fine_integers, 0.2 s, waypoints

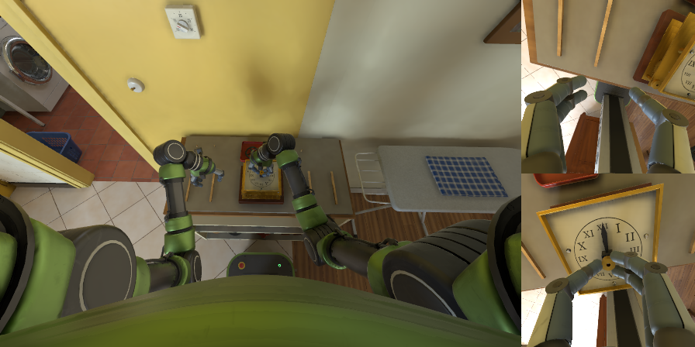R 504 -3 165, -1 -1 -100, -12 -99 2, 10, tips 0 -16 145, 12 11 146, -12 12 145. L 439 210 214, 0 0 -100, 18 -98 0, 60, tips 0 39 146, 12 -38 147, -12 -38 146. Base. Head 0 63. Camera 97 2 953, 45 0 -89, 0 -100 0
50392,-296,16478,31211,-1820,-138,1033,0,-1584,14509,1152,1146,14599,-1152,1170,14509,43914,21029,21404,31293,2772,39,6025,0,3944,14553,1151,-3816,14660,-1152,-3765,14649,0,0,0,8,10988

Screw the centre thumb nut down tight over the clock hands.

50497,-306,16515,29278,-11290,-87,0,0,-952,14313,1151,762,14519,-1152,970,14509,43936,20993,21411,31296,2772,39,6024,0,3939,14559,1151,-3813,14697,-1151,-3846,14604,13,11,-1,16,10986
